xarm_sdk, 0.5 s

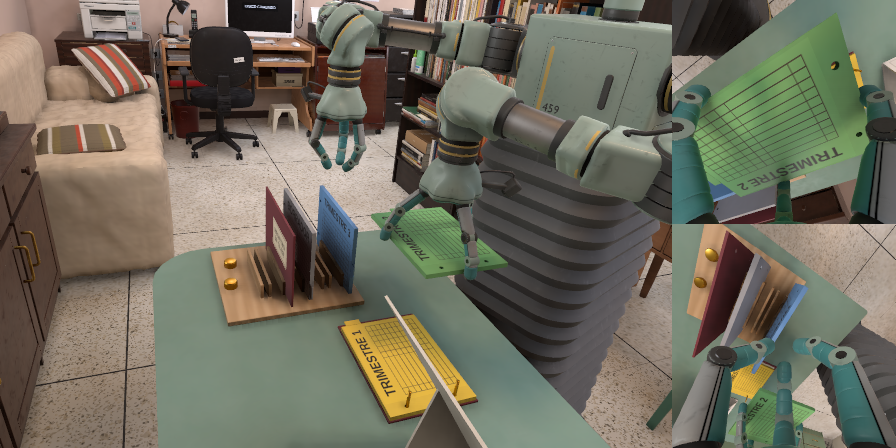R 472 -253 236, 0 0 -100, -95 31 0, 25, tips 0 -21 147, 18 10 147, -17 11 147. L 467 17 179, 0 0 -100, 33 95 0, 142, tips 0 90 141, 78 -45 141, -78 -45 141. Base. Camera 1059 447 567, -57 -68 -46, -78 62 7
right.set_servo_cartesian([472.2, -253.2, 236.2, 179.8, 0.0, -108.3])
right.set_gripper_position(150)
right.move_thumb(0.0, -20.8, 146.9)
right.move_index(17.8, 10.2, 146.8)
right.move_middle(-17.4, 10.6, 146.6)
left.set_servo_cartesian([467.5, 16.6, 179.5, -179.7, 0.1, 160.9])
left.set_gripper_position(850)
left.move_thumb(0.0, 89.6, 141.5)
left.move_index(78.4, -45.4, 140.8)
left.move_middle(-78.0, -45.1, 141.3)
base.move(0.0, 0.0, 0.0)

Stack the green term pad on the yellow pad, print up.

right.set_servo_cartesian([472.1, -253.6, 236.1, 179.8, 0.1, -108.3])
right.set_gripper_position(148)
right.move_thumb(0.0, -20.4, 146.5)
right.move_index(17.8, 10.0, 146.8)
right.move_middle(-17.9, 10.4, 146.2)
left.set_servo_cartesian([522.3, 49.4, 82.2, -179.8, 0.1, 161.0])
left.move_thumb(-1.0, 82.6, 144.5)
left.move_index(63.9, -38.4, 146.8)
left.move_middle(-66.0, -40.2, 146.4)
